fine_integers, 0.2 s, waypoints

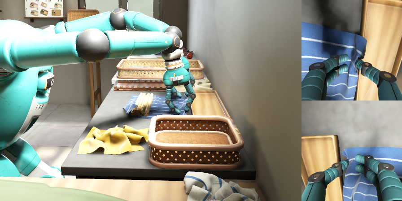R 670 -113 33, 20 -1 -98, -98 0 -20, 13, tips 0 -16 146, 12 15 147, -12 15 146. L 683 81 39, 20 0 -98, 98 -1 20, 14, tips 0 16 145, 12 -15 146, -12 -15 146. Base. Camera 609 -1269 391, -4 96 -27, 100 4 0
67020,-11287,3264,-21112,21199,-2245,1316,0,-1563,14572,1151,1476,14665,-1152,1451,14637,68279,8141,3865,21228,21005,2141,1352,0,1602,14535,1152,-1467,14637,-1151,-1452,14644,0,0,0

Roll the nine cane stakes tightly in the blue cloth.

66788,-11197,4959,-21263,21347,-1993,1835,0,-1840,14568,1151,1675,14660,-1152,1751,14636,67952,8127,5360,21365,21143,1861,1813,0,1802,14535,1151,-1747,14640,-1151,-1729,14650,1,8,0
